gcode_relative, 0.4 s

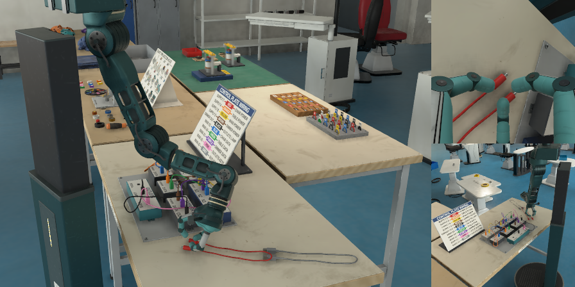R 155 -287 855, -32 47 -82, 49 83 28, 27, tips 0 -22 136, 19 11 136, -19 11 136. Base. Camera -682 -1389 1744, 60 70 -37, 76 -65 0

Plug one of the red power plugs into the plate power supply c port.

G91 G1 X0.3 Y0.1 Z-12.0 A0.5 B0.3 C1.4 S26.8
